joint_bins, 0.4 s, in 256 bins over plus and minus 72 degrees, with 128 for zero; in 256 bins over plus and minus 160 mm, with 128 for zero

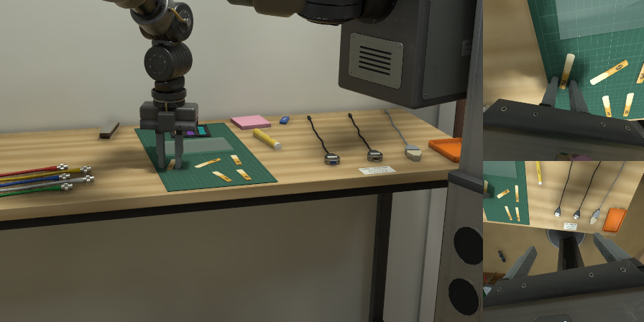R joints 121 6 -81 131 -77 30 -139, 315 -35 306, 0 0 -100, 0 -100 0, 110. L joints 95 36 -124 103 -59 -3 115, 494 291 14, 0 0 -100, -65 -76 0, 23. Torso joints 709. Base. Camera -847 1077 555, 77 -55 -33, -58 -81 1

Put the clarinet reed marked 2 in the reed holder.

128 128 128 128 128 128 128 255 128 128 128 128 128 128 127 45 128 128 128 128
